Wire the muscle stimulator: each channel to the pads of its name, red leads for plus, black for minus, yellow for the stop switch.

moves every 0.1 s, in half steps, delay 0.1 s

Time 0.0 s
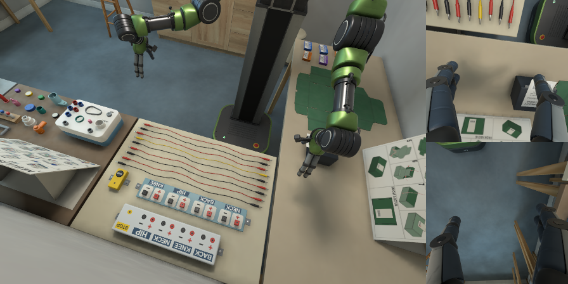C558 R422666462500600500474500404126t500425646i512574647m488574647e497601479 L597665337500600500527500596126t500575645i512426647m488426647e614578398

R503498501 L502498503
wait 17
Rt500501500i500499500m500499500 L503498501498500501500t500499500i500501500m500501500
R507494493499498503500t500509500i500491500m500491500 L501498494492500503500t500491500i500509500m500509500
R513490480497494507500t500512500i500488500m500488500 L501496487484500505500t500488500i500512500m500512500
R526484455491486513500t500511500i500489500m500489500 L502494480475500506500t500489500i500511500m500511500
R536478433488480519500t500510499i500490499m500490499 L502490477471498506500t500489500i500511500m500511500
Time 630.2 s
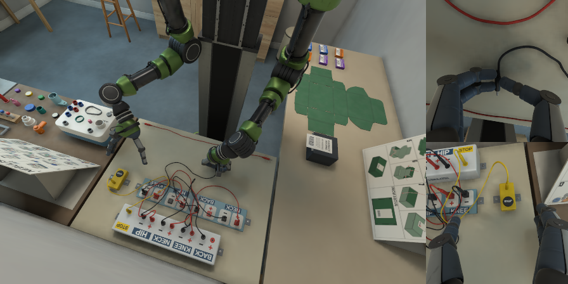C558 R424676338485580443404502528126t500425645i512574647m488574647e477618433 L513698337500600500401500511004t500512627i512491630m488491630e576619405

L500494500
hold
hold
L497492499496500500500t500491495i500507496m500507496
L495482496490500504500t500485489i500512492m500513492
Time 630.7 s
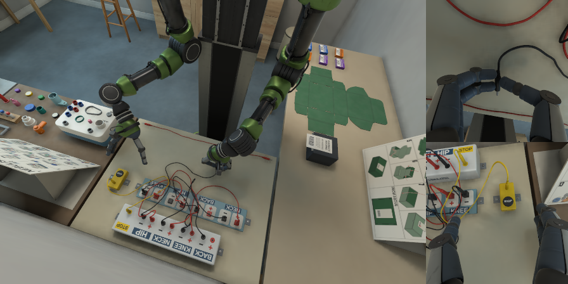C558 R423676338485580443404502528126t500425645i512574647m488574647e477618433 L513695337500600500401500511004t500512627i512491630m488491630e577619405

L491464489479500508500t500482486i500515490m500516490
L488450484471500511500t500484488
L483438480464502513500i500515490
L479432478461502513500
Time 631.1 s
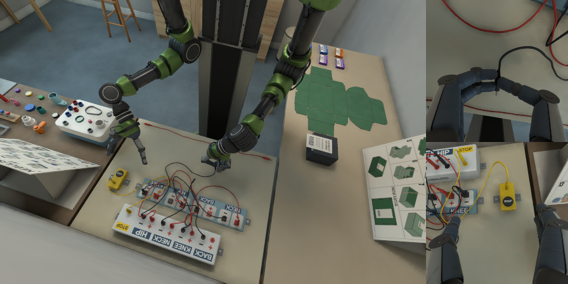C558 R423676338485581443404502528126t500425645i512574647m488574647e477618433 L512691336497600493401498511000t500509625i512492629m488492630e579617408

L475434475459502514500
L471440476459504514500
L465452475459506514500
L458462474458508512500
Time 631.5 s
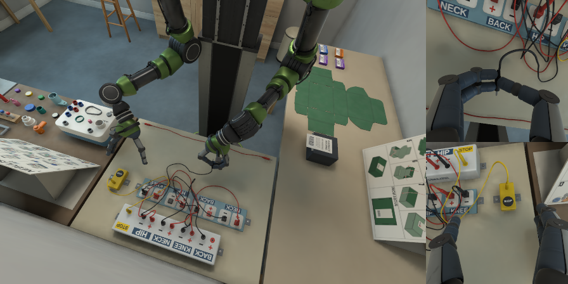C558 R424676338485580443404502528126t500425645i512574647m488574647e477618433 L507678331488594468401492514000t500509625i512492629m488492630e586615412

L454472475460508511500
L450476477460508511500
L449478475461506513500
L449478475459506514500
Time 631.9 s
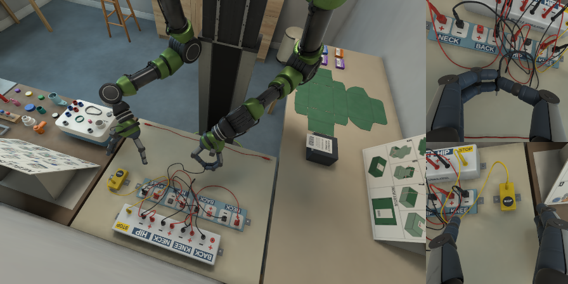C558 R424676338485580443404502528126t500425645i512574647m488574647e477618433 L499672326480583447403490520000t500509625i512492629m488492630e591614409

L449478475459506514500
L447478476459506514500
L448478478461504513500
L450480477462502514500
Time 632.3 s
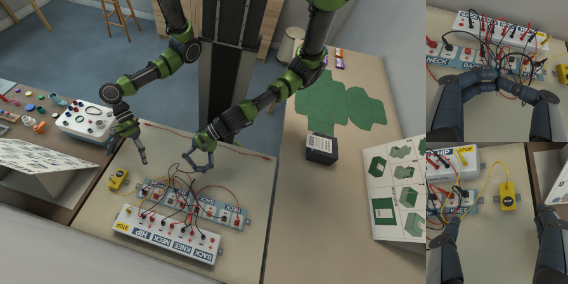C558 R424676338485580443404502528126t500425645i512574647m488574647e477618433 L490668321472566430404487527000t500509625i512492629m488492630e592615403

L451482474462500514500
L451488471461500513500
L455496469461498510500
L458502467460494508500
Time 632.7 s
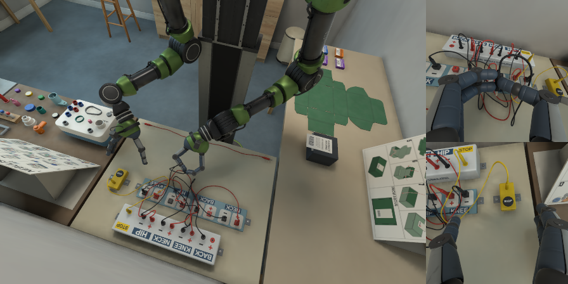C558 R424676338485580443404502528126t500425645i512574647m488574647e477618433 L481665316467546417406486530000t500509625i512492629m488492630e588618398

L459508464460492508500
L461510463461490506500
L462514462461490506500
L464518461463488502500
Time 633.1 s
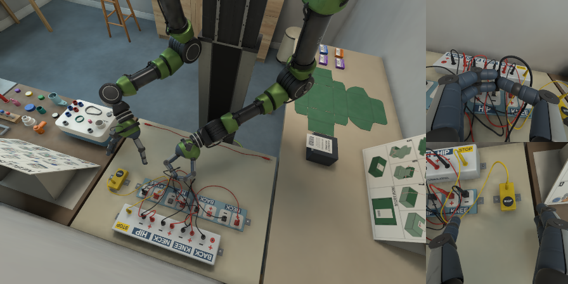C558 R424676338485580443404502528126t500425645i512574647m488574647e477618433 L475665310468526409405488530000t500509625i512492629m488492630e579621391

L469532463467488497500
L475550464474490493500
L484572467482490486500
L491582470489492483500
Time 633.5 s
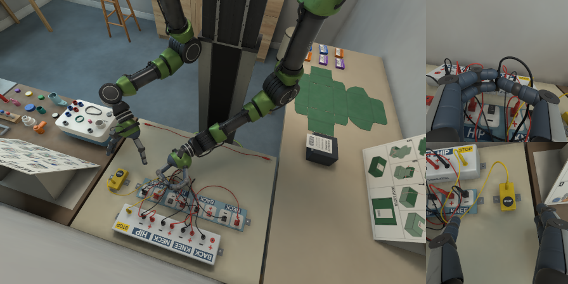C558 R423676338485581443404502528126t500425645i512574647m488574647e477618433 L468670303475504403403495525000t500509625i512492629m488492630e565623384

L497572480494494483500
L500554488499496487500
L502530496502498492500
hold
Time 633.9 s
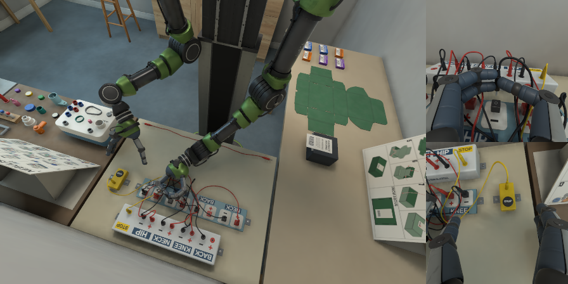C558 R423676338485581443404502528126t500425645i512574647m488574647e477618433 L467681299479500402402504521000t500509625i512492629m488492630e552622378

hold
L501500502
hold
hold
hold
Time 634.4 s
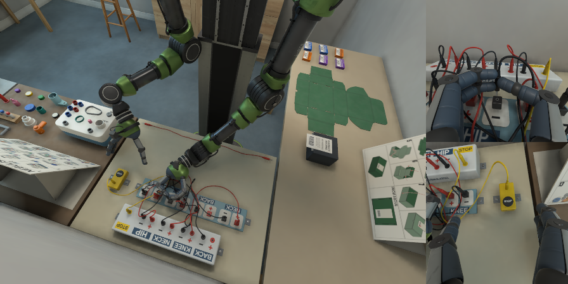C558 R423676338485581443404502528126t500425645i512574647m488574647e477618433 L467684298480502402402507521000t500509625i512492629m488492630e551622377

hold
R503498501
R504498500
L504498502
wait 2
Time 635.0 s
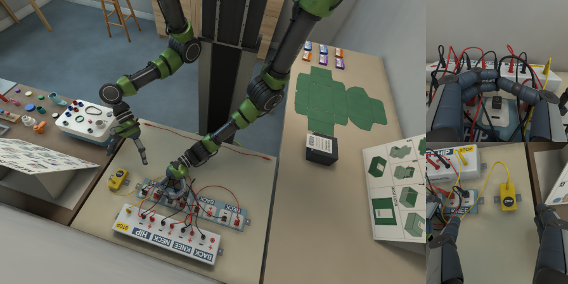C558 R424676338485581443404502528126t500425645i512574647m488574647e477618433 L467684298480502402402506521000t500509625i512492629m488492630e551622377

L501498502
hold
L500502504498500504500
L501506509495500508500
L501508509495500508500
L502510503497500507500
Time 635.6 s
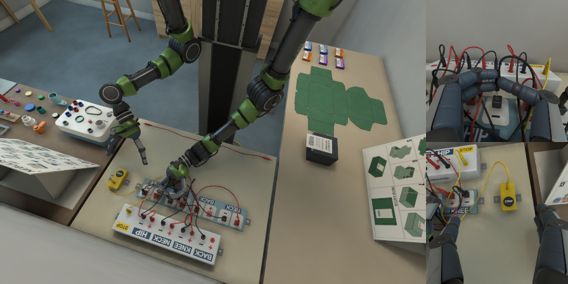C558 R424676338485581443404502528126t500425645i512574647m488574647e477618433 L467684299480501402402506520000t500509625i512492629m488492630e550622377

L501510497
L499510491
L500510493
L501508497
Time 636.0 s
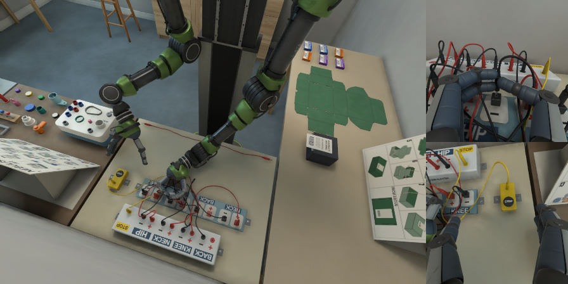C558 R424676338485581443404502528126t500425645i512574647m488574647e477618433 L467686299480499402402502520000t500509625i512492629m488492630e547621375

L502508503
L503508505
L502508503
hold
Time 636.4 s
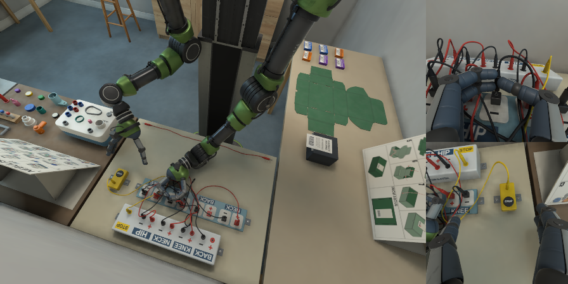C558 R424676338485580443404502528126t500425645i512574647m488574647e477618433 L467687298480499402402502520000t500509625i512492630m488492630e544621374

hold
hold
hold
hold
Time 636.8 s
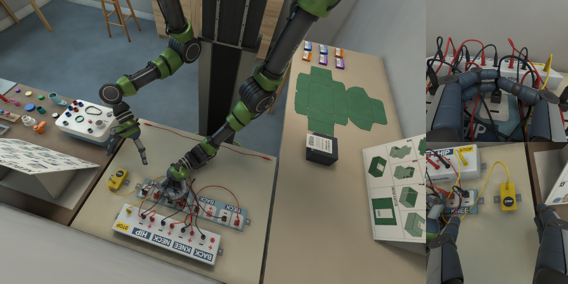C558 R424676338485581443404502528126t500425645i512574647m488574647e477618433 L467688299480499402402502520000t500509625i512492630m488492630e544621373

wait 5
Lt500485489i500514490m500515490
L501498502502500499500t500492496i500507495m500508495
L502492499510500496500t500503502i500497499m500497499
L502484499516500495500t500508504i500492501m500492501
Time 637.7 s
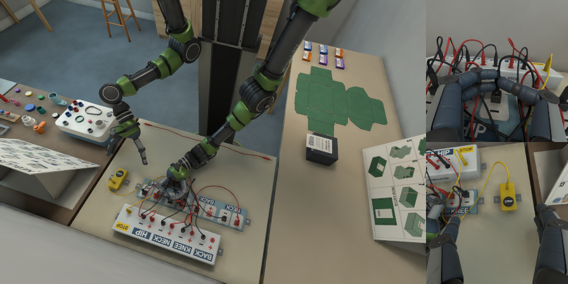C558 R424676338485581443404502528126t500425645i512574647m488574647e477618433 L467688299480500402402503520000t500509626i512492630m488492630e544621374

L502484499514500496500t500510505i500491501m500491501
L502488499t500510504
Lt500504501i500497500m500497500
Lt500500499i500499500
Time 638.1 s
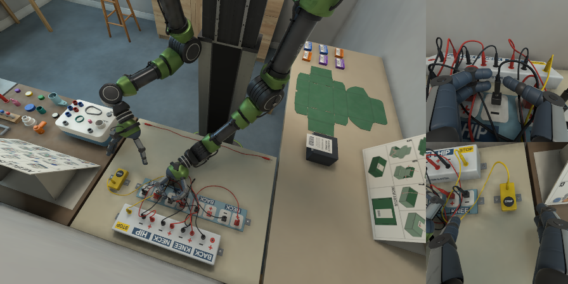C558 R424675338485580443404502528126t500425645i512574647m488574647e477618433 L467686298480507402402503520017t500518630i512484631m488484631e551622377

Lt500498499
hold
L500498500
L501498497t500496500i500504500m500504500
Lt500495500i500505500m500505500
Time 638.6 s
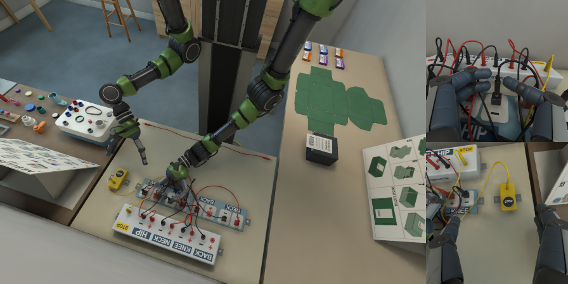C558 R424676338485581443404502528126t500425645i512574647m488574647e477618433 L467686298480507402402504521017t500518629i512483630m488483630e551622377

Li500505500
Lt500495500i500505500m500505500
Lt500501500i500505500m500505500
L501500502t500501500i500505500m500505500
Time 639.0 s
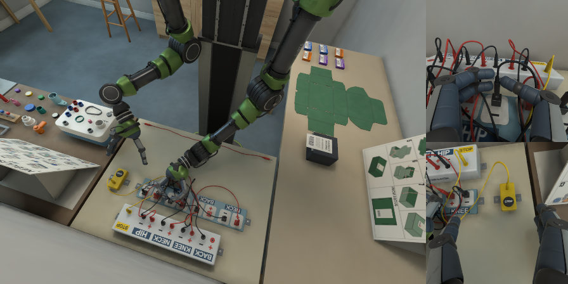C558 R424676338485581443404502528126t500425645i512574647m488574647e477618433 L467686298480507402402504521008t500513629i512488631m488488630e551622377

Li500505500m500499500
Li500505500
Li500500499m500501499
Lt500491494i500506495m500508496
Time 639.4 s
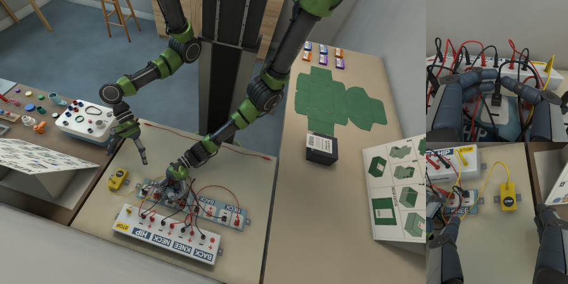C558 R424676338485581443404502528126t500425645i512574647m488574647e477618433 L467686298480507402402503521006t500515630i512493631m488489631e551622377

Lt500483487i500511491m500515492
Lt500479483i500516489m500517489
Lm500516490
L502502503t500482487
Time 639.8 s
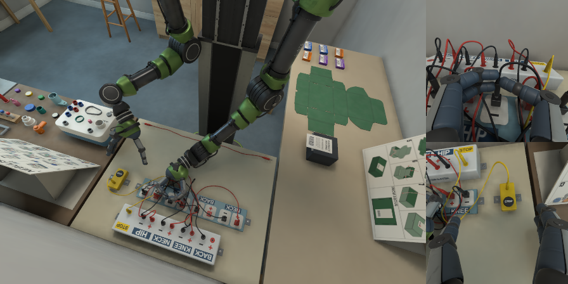C558 R424676338485581443404502528126t500425645i512574647m488574647e477618433 L467686298480507402402503521001t500511626i512495628m488492629e551622377

L503506505i500514492
L504512507
L506518506
L508524505
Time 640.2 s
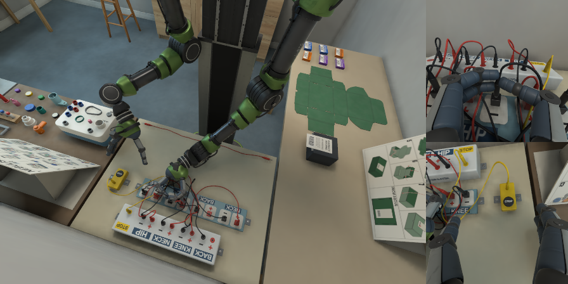C558 R424676338485580443404502528126t500425645i512574647m488574647e477618433 L467686298480507402402503521000t500510626i512495628m488491630e551622377

L509530506
L510530505
hold
L508514505
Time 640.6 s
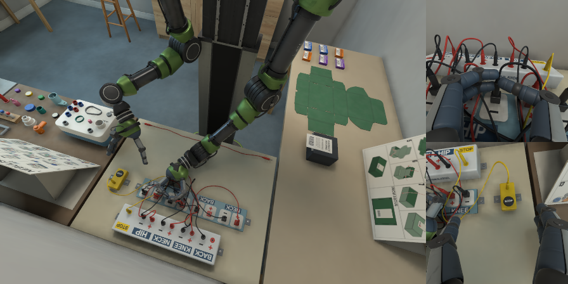C558 R424675338485580442404502528126t500425645i512574647m488574647e477618433 L467688298480506402402503521000t500510626i512494630m488491631e548621376

L508506505t500484488i500515490m500517489
L505502504t500489493i500509493m500512492
Lt500499500i500498498m500501497
L502502503t500507504i500490501m500493500
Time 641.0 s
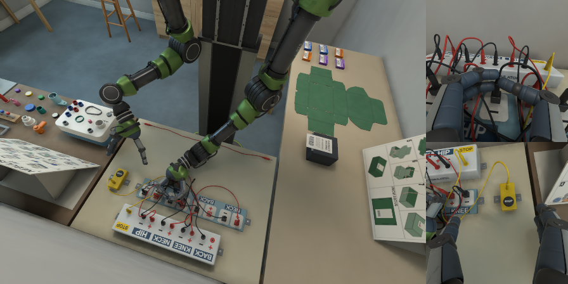C558 R424676338485580443404502528126t500425645i512574647m488574647e477618433 L467688298480507402402503520000t500510626i512495629m488491631e549622376

Lt500508504i500489502m500492500
Lt500508503i500490501m500493500
Li500495500m500496500
Lt500501500i500499500m500499500
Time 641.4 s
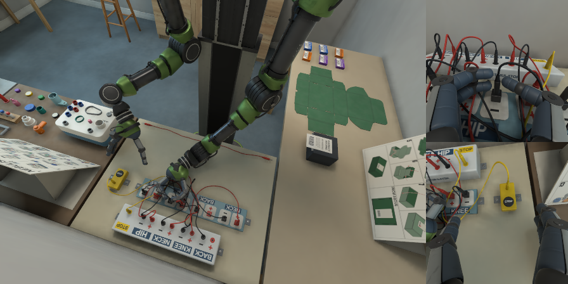C558 R424676338485581443404502528126t500425645i512574647m488574647e477618433 L467688298480507402402503521014t500516629i512486630m488485631e549622376

hold
Lm500501500
R501498502 L501498502t500499500
R501490502e503490501 L501490502e501492502
R501476502e503476501 L501474502e501476502
R501458502e503460501 L501456502e504460502
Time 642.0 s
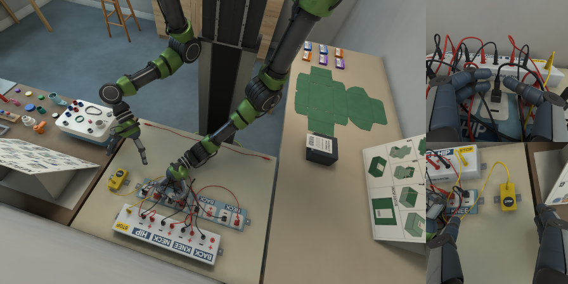C558 R424675338485581443404502528126t500425645i512574647m488574647e477618433 L467688298480507402402504521017t500518630i512483630m488483630e549622376

R501442502e503450501 L503442501e509452504
R501436502e503448501 L503436501e510450505
R501438502e501448502 L503438501e509450504
R504446502e501448502 L501446502e501448502
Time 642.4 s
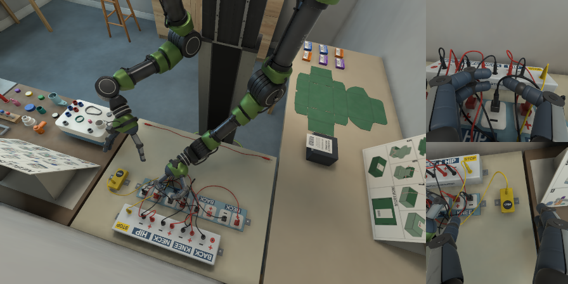C558 R424668338485580443404502528126t500425645i512574647m488574647e477610434 L467681298480507402402504521017t500518630i512483630m488484630e551614377

R501450502e500448500 L499448503e499448498
R501450502e500448500 L499450503e497448499
R501454502e500448500 L501452502e493448497
R501466502e500454500 L501464502e487450494
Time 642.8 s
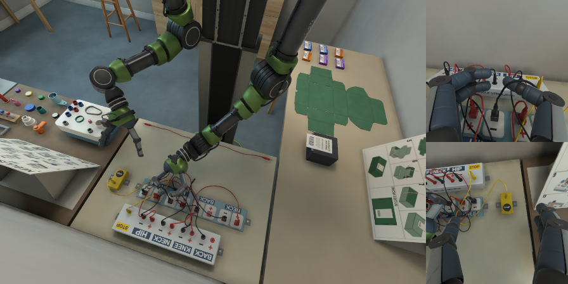C558 R424658338485581443404502528126t500425645i512574647m488574647e477602434 L467671298480507402402504521017t500518630i512483630m488484630e551606377

hold
hold
R501498502
hold
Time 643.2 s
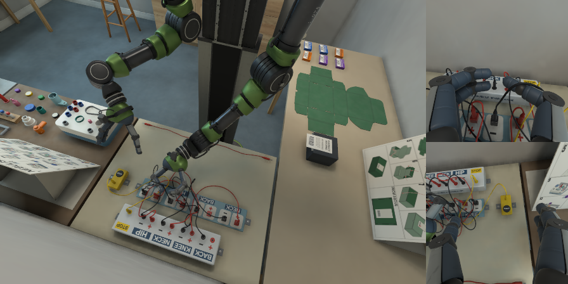C558 R424653338485581443404502528126t500425645i512574647m488574647e477596433 L467666298480507402402504521017t500518630i512483630m488484630e549599376

Lt500500499
hold
hold
hold
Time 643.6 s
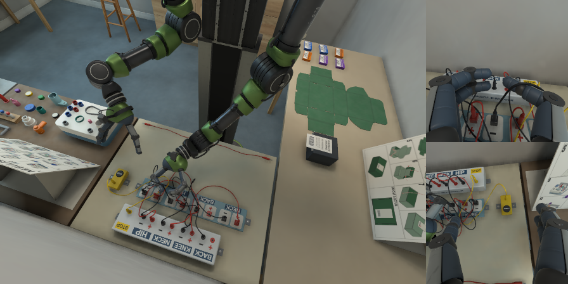C558 R424653338485581443404502528126t500425645i512574647m488574647e477596433 L467666298480507402402504521017t500517629i512483630m488484630e549599376

B499500500
B496500500
B493500500
Lt500501501
hold
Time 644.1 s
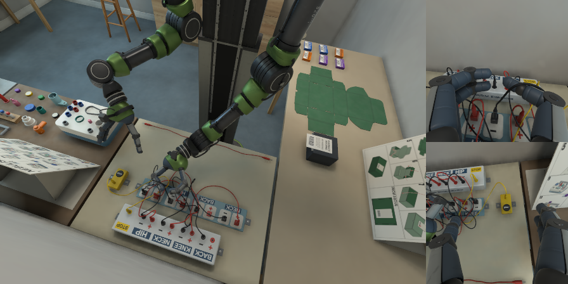C558 R424653339485581443404502528126t500425645i512574647m488574647e477596435 L467666299480507402402504521017t500517629i512483630m488484630e550599378

hold
hold
hold
L501500502t500499500
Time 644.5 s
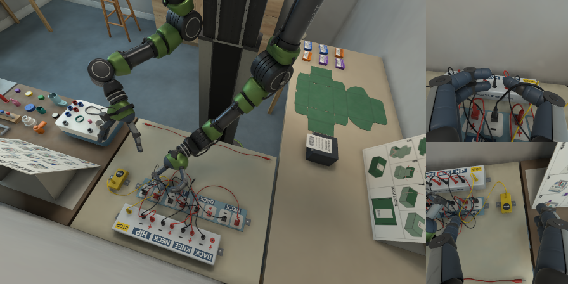C558 R424653339485581443404502528126t500425645i512574647m488574647e477596435 L467666300480507402402504521018t500518630i512483630m488484630e550599378

hold
hold
hold
hold
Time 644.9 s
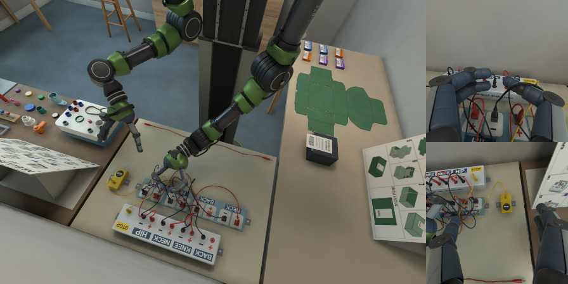C558 R424653340485580443404502528126t500425645i512574647m488574647e477596435 L468666300480507402402504521017t500518630i512483630m488484630e550599378

hold
R502502503501496502500t500505500i500496500m500496500 L507500500500500496500t500500499
R503504508504492502500t500513500i500488500m500488500 L514500500498502489500
R502508515504488502500i500488500 L530502503495504477500
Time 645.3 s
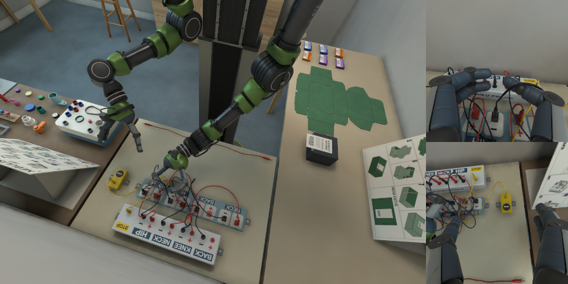C558 R424654340485581443404502527126t500428646i512571647m488571647e477596435 L468666300480507402402505521017t500517629i512483630m488484630e550599378

R502510518505484504500t500511500i500489500m500490500 L542502502493506469500
R504512521508480505500t500511500i500489500m500490500 L550502501491508463500
R504516521509476506500t500512500i500489500m500489500 L555502501492508460500
R503518524511474507500t500511500i500489500m500490500 L555504501492508458500
